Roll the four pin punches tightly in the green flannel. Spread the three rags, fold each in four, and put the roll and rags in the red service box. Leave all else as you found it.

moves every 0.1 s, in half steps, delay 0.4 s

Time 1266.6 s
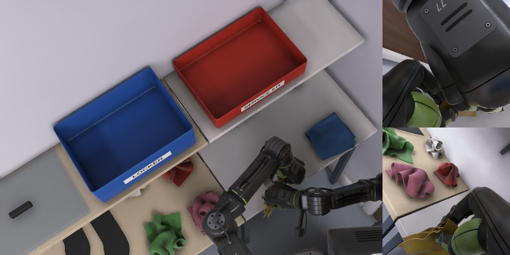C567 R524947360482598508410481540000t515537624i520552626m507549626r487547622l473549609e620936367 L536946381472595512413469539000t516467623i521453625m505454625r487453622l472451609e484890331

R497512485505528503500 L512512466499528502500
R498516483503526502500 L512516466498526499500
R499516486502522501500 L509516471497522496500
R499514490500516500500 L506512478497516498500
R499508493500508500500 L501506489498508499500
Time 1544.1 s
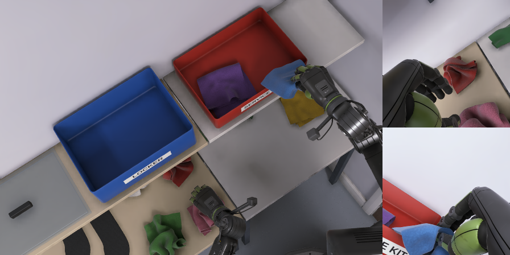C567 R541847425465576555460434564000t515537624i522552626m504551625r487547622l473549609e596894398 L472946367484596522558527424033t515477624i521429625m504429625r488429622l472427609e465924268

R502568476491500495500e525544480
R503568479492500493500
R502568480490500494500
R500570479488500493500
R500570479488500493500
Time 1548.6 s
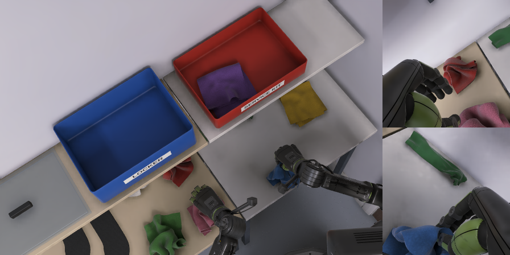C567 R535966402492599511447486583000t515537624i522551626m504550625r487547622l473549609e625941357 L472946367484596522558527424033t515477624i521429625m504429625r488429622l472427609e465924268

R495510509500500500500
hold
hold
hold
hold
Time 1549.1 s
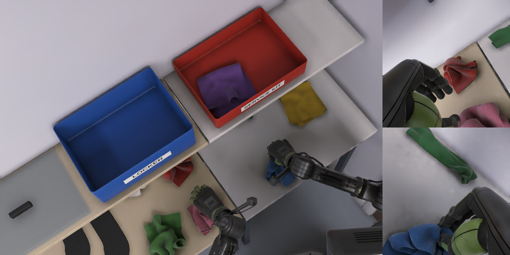C567 R531975409494599508446490584000t515537624i522551626m504550625r487547622l473549609e619941360 L472946367484596522558527424033t515477624i521429625m504429625r488429622l472427609e465924268

R502498501t503525489i498485493m500494496r500503500l499503501
Rt501508496i499500498m500506499r500508500l497509502
R501498503t500488500i499517500m500520501r498527502l498520502
R500498504t499480501i499520500m500523501r499528501l500524500
R498498503t500477502i499521499m500518500r501519499
R499498502t500488501i500512500
R499498502i500505500m500503500r501501499l501505499
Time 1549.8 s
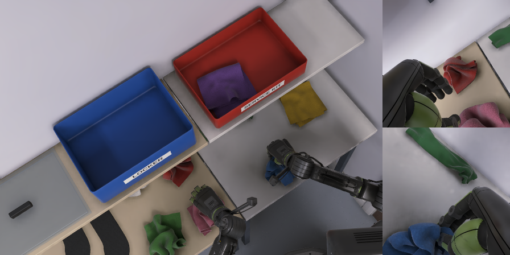C567 R531975409494599509446489584000t516538623i523552626m504552625r487550621l472552610e619941360 L472946367484596522558527424033t515477624i521429625m504429625r488429622l472427609e465924268

R500498504
R500498504501502498500
R501498503
R499498502500500500500
hold
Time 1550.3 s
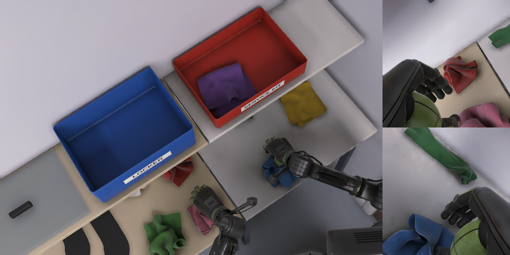C567 R530975410494599509446489584042t515518624i521576626m504575625r488575621l472576610e618941361 L472946367484596522558527424033t515477624i521429625m504429625r488429622l472427609e465924268

R502498501
hold
hold
hold
R501486503
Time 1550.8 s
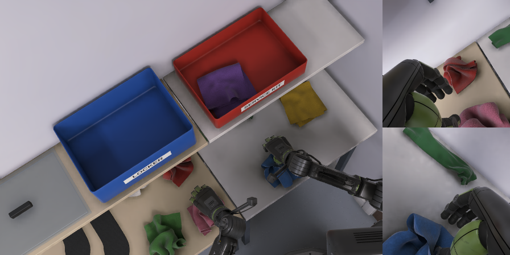C567 R530975411495599509447490584043t515518624i521576626m504575626r488576621l472578609e617940361 L472946367484596522558527424033t515477624i521429625m504429625r488429622l472427609e465924268

R501472507
R508458511
R516454512498502499500
R526454515498504499500
R534458512498504499500e519486520
R544466511497506498500
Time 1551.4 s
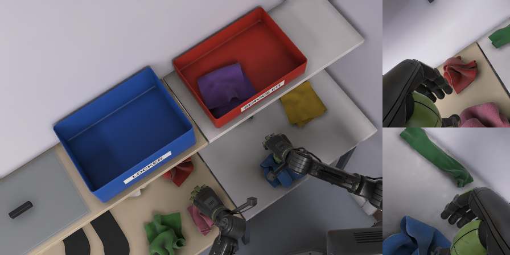C567 R530972413495599509447490584043t515518624i521576626m504575626r488576621l472578609e617940362 L472946367484596522558527424033t515477624i521429625m504429625r488429622l472427609e465924268

R553472511497508498500
R557478509495508497500
R558482507495508497500
R558486503493508496500
R559490501493508496500
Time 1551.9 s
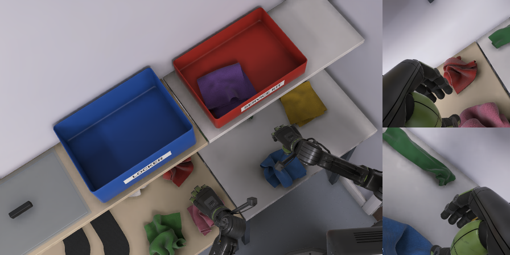C567 R539961417496600507451492587043t515518624i521576626m504575626r488576621l472578609e621937367 L472946367484596522558527424033t515477624i521429625m504429625r488429622l472427609e465924268

R547492501495506497500
R534496501497504498500
R519496499498502499500
hold
hold
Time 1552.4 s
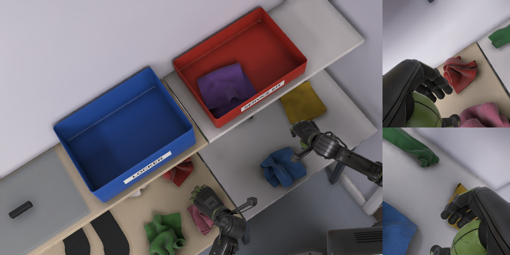C567 R555957418499600502457498590043t515518624i521576626m504575626r488576621l472578609e631935367 L472946367484596522558527424033t515477624i521429625m504429625r488429622l472427609e465924268

hold
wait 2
Re485512489
Re469526473
Re460530464
R499498497500500500500e457528462
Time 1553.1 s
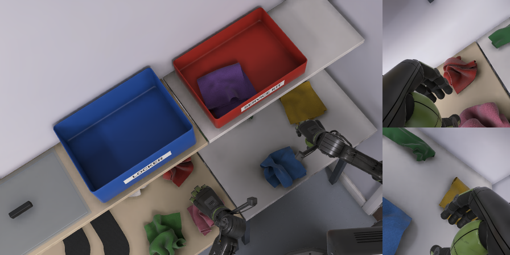C567 R558957418500600500458500591043t515518624i521576626m504575626r488576621l472578609e634934367 L472946367484596522558527424033t515477624i521429625m504429625r488429622l472427609e465924268

R501500498e467520473
Re485508489
hold
hold
R502496501 L511500501500506500500t500513500i500487500m500488500r500487500l500488500
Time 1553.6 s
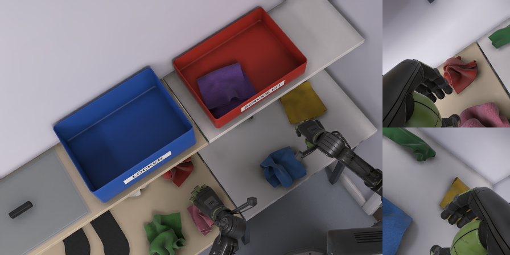C567 R558957418500600500458500591043t515518624i521576626m504575626r488576621l472578609e627940360 L472946367484596522558527424033t515477624i521429625m504429625r488429622l472427609e465924268

R505496503 L520502505498514499500t500515500i500485500m500486500l500486500
R509496505 L530504508496522500500r500487500
R509496508 L540506511496530500500t500506500l500495499
R511496509500502500500 L544506511496532500500m500498500
R511494509 L544508511495532497500l500499500
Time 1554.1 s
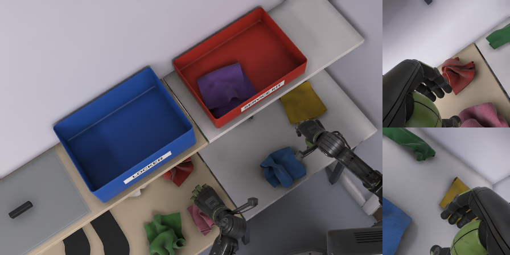C567 R558957419500600500458500591043t515518624i521576626m504575626r488576621l472578609e625941358 L473946367484596522557527423037t515479624i521427625m504427626r487426622l472424610e465924268

R509494508 L543508513495532497500
R509494509 L542506512496532500500
R510496510 L543506513496530500500
R511496509 L543506513497530498500
R510496506500502500500 L544508511495532497500
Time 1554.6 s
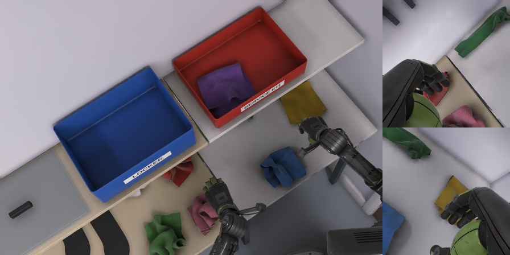C567 R560956421500600500459500591043t515518624i521576626m504575626r488576621l472578609e627940359 L485949371491597521532522408063t515492624i521415625m504414625r487414622l472411609e464923269

R509494508 L543508513495532497500
R509494508 L543506513497532498500
R509496508 L543506513496530500500e495486529
R511496509 L546508512496530500500
R511494509 L548510513496532500500
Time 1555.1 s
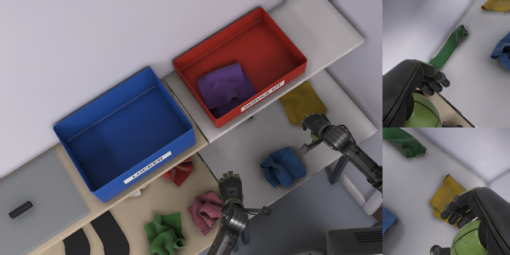C567 R563956424500600500460500592043t515518624i521576626m504575626r488576621l472578609e628940360 L497951374498598518503518402063t515492624i521415625m504414626r487414622l472412609e463921274

R509494508 L549514514495532502500
R509496508500502500500 L552514518495532502500
R509496508 L553516516495530502500
R509494508 L553516516496530503500
R509494508 L553518516495532504500
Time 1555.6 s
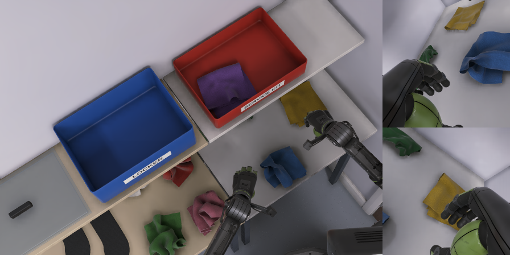C567 R566955427500600500460500592043t515518624i521576626m504575626r488576621l472578609e629939362 L510954378503599513474513404063t515492624i521415625m504414626r487414622l472412609e463918282

R509494508 L553518516494532503500
R509496508 L555516517495530502500
R509496508 L555516517496530503500
R509494508500502500500 L553516516495530504500
R508494507 L549516514496530503500
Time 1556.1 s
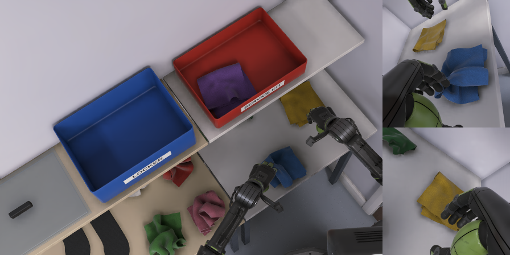C567 R568954430500600500461500592043t515518624i521576626m504575626r488576621l472578609e630938363 L524960383502600506446507416063t515492624i521415625m504414626r487414622l472412609e467917295

R506496506 L542512512496524503500
R505496503 L530508508497518501500
L515502502
R499496497 L504498497500502500500
hold
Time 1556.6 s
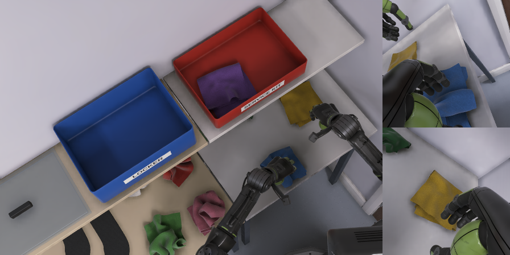C567 R571954432500600500462501592043t515518624i521576626m504575626r488576621l472578609e631937364 L538965388500600501424501435063t515492624i521415625m504414626r487414622l472412609e476916309

L499498497
hold
hold
L499498497
R497496496 L497498496
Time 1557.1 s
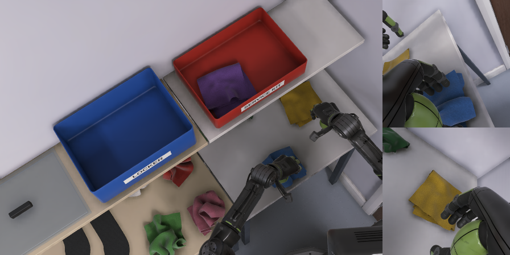C567 R571953433500600500462500592043t515518624i521576626m504575626r488576621l472578609e631937364 L541966389500600500421500439063t515492624i521415625m504414626r487414622l472412609e480916313

hold
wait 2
L499504497t500495500i500502500m500501500r500504500l500504500
L499510497t501485499i500508500m500504499
L499516497t500494500i500503500m500502500
L498522499t501484498i500509499m500506499l500501500
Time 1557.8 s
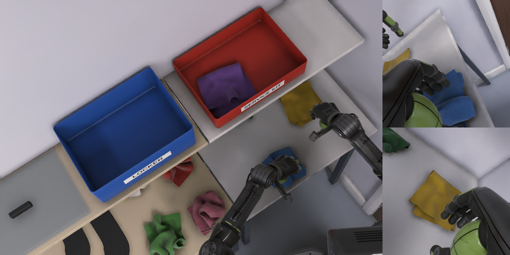C567 R571953433500600500462500592043t515518624i521576626m504575626r488576621l472578609e631937364 L541966389500600500421500439063t515492624i521415625m504414626r487414622l472412609e480916313

L498524499t500505500i500499500m500502500
L501522498m500501500
L500518500t499510501
L500512500
hold
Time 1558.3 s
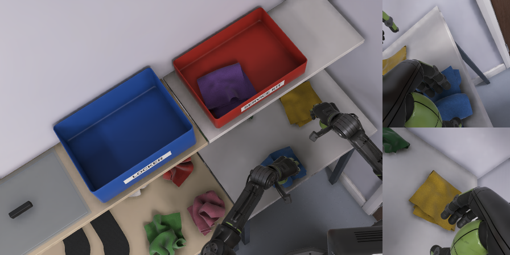C567 R571953433500600500462500592043t515518624i521576626m504575626r488576621l472578609e631937364 L541971389500600500421500439043t516479623i521422625m504419625r488417622l472416609e481917312

L500500496
hold
hold
hold
hold
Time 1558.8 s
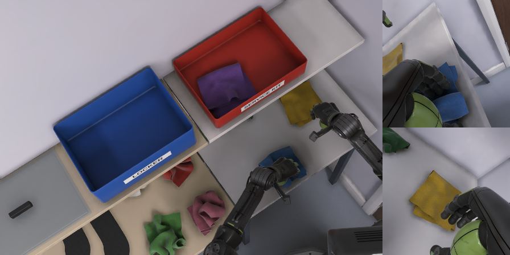C567 R571953433500600500462500592043t515518624i521576626m504575626r488576621l472578609e631937364 L541974389500600500421500439054t515488624i521419625m504419625r488417622l472416609e482919312

hold
L499500497
hold
L499502497
L499504497
L501506498
L501506498
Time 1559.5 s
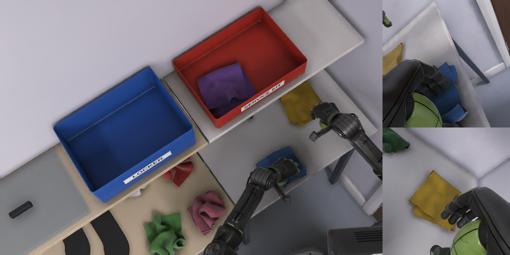C567 R571953433500600500462500592043t515518624i521576626m504575626r488576621l472578609e631937364 L541975389500600500421500439054t515488624i521419625m504419625r488417622l472416609e482919312

hold
L499502497
hold
hold
L499498497
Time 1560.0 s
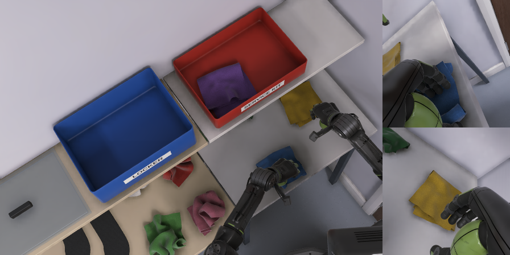C567 R571953433500600500462500592043t515518624i521576626m504575626r488576621l472578609e631937364 L541976389500600500421500439054t515488624i521419625m504419625r488417622l472416609e483920312

hold
Lm500499501
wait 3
Lt500495500i500505500m500505500r500505500l500504500
hold
Lt500495500i500505500m500505500r500505500l500504500
Lt500496500i500505500m500505500r500506500l500504500
Lt500496500i500505500m500505500r500506500l500504500
Lt500496500i500505500m500505500r500506499l500504500
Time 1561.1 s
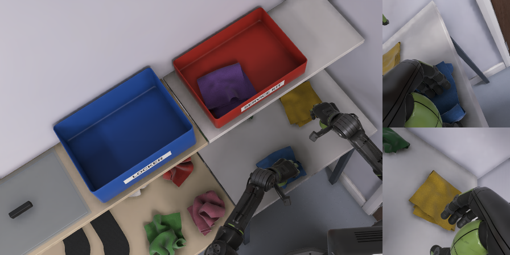C567 R571953433500600500462500592043t515518624i521576626m504575626r488576621l472578609e631937364 L541977389500600500421500439050t515486624i521421625m504421626r487420622l472418609e483920312

Lt500496500i500505500m500505500r500506499l500504500
Lt500496500i500505500m500505500r500506500l500504500
Lt500496500i500505500m500505500l500504500
Lt500496500i500505500m500505500r500505500l500505500
Lt500495500i500505500m500505500r500505500l500505500
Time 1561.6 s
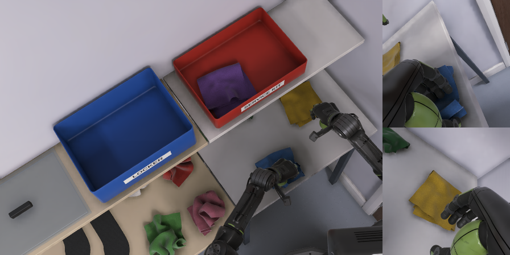C567 R571953433500600500462500592043t515518624i521576626m504575626r488576621l472578609e631937364 L541977389500600500421500439037t515480624i521429625m504428625r488428622l472424609e483920312

Lt500495500i500505500m500505500r500505500l500505500
L498498499t500495500i500505500m500505500r500505500l500506500
Lt500495500i500505500m500505500r500505500l500506500
L499498497t500495500i500505500m500506500r500505500l501506500
Lt500495500i500506500m500506500r500505500l501506500
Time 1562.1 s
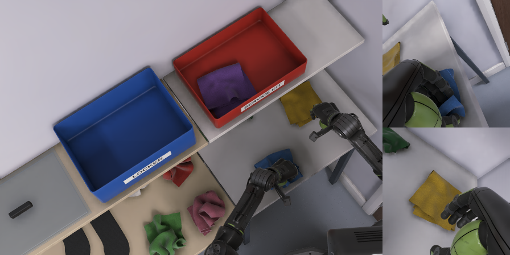C567 R571953433500600500462500592043t515518624i521576626m504575626r488576621l472578609e631937364 L541977389500600500421500439025t515475624i521436625m504435625r488435622l472431609e483920312

Lt500494500i500506500m500506500r500506500l500506500
Lt500494500i500506500m500506500r500506500l500506500
Lt500494499i500506499m500506499r500506500l500506500
Lt500492499i500507498m500507499r500506500l500506500
Lt500493499m500507499r500505499l500506500
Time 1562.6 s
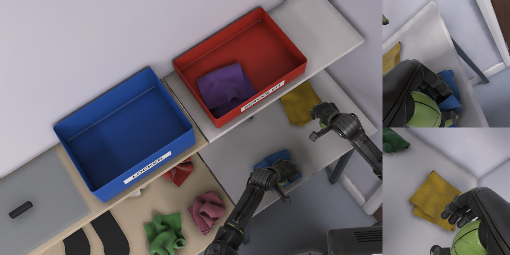C567 R571953433500600500462500592043t515518624i521576626m504575626r488576621l472578609e631937364 L541977389500600500421500439010t515468625i521444626m504443626r487444622l473441610e483920312

Lt500492498i499504499m501503499
Lt501479493i498511496m501506496
Lt503468487i498517493m501509495
Lt504466484i498519491m501510494
Lm501510495
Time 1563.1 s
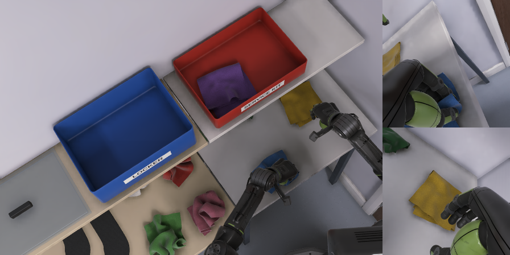C567 R571953433500600500462500592043t515518624i521576626m504575626r488576621l472578609e631937364 L541976389500600500421500439003t515466626i522448626m503449627r487452622l472450610e483920312

Lt504468485
hold
hold
hold
hold
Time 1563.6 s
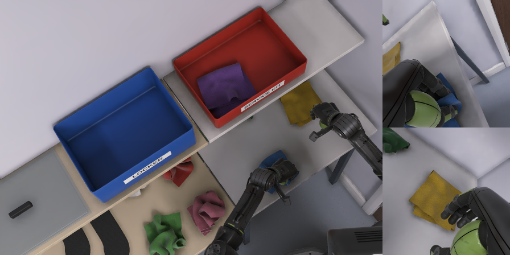C567 R571953433500600500462500592043t515518624i521576626m504575626r488576621l472578609e631937364 L541976389500600500421500439000t517462625i520447626m504450626r487453621l472451610e483920312

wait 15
L498490499
L496482500
L493470501i498521491
L493462501
L489460503
L488462505
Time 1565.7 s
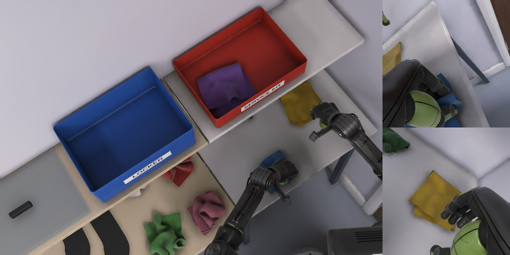C567 R571953433500600500462500592043t515518624i521576626m504575626r488576621l472578609e631937364 L541975389500600500421500439000t517462625i521447626m504450626r487453621l472451610e483919312

L487464507
L482464511
L481466514501498498500
L481470514
L481470514
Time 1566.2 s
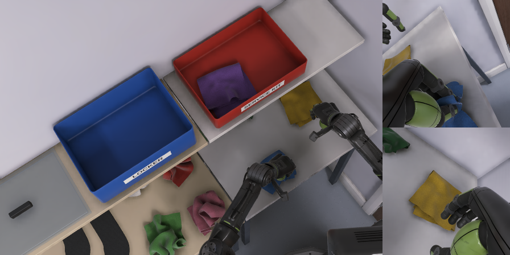C567 R571953433500600500462500592043t515518624i521576626m504575626r488576621l472578609e631937364 L538966391500600500421500439000t517462625i522447626m504450626r487453621l472451610e480916313

L482470515
L486474513
L489480508500498500500
hold
hold
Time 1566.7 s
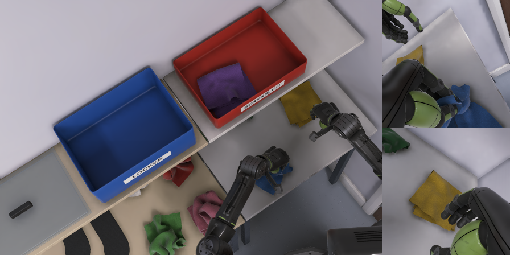C567 R571953433500600500462500592043t515518624i521576626m504575626r488576621l472578609e631937364 L533958395501600500421501438000t517462625i522447626m504450626r487453621l472451610e478912315

L499498497
hold
Le498492503
L501496498e488474509
L499496497502500501500e479454513
L499498497e480446516
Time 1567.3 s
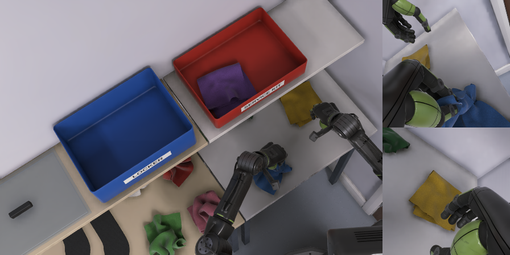C567 R571953433500600500462500592043t515518624i521576626m504575626r488576621l472578609e631937364 L531955397501600500422501438000t517462625i522447626m504450626r487453621l472451610e477909316

L501496498e484444516
Le487444515
Le491446516
Le498448520
Le501444519
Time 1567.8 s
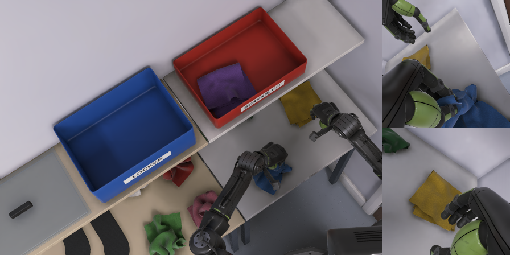C567 R571953433500600500462500592043t515518624i521576626m504575626r488576621l472578609e631937364 L531955397500600501422500438000t517462625i522447626m504450626r487453621l472451610e474901318

Le505446519
L498496499e507458516
L489492503500498500500e503480506
L476490505500496500500e494496494
L463486509500494500500e491500492
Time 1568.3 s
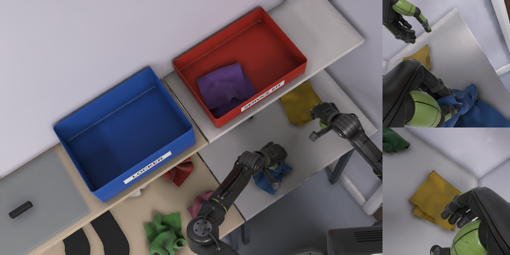C567 R571953433500600500462500592043t515518624i521576626m504575626r488576621l472578609e631937364 L531955397500600501422500438000t517462625i522447626m504450626r487453621l472451610e471885323

L456486512500492500500e491502492
L455484514500492500500e492500493
L455486514500492500500
L456490517500492500500
L458494518500490500500
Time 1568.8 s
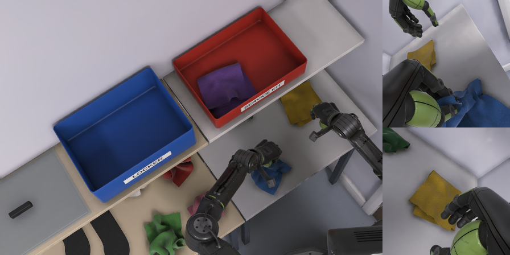C567 R571954433500600500462501592043t515518624i521576626m504575626r488576621l472578609e631937364 L525953400500600500424500435000t517462625i522447626m504450626r487453621l472451610e471879324

L458500518502488501500
L460506519503486499500
L461512520503486499500
L462516522503484499500
L462516522503484499500
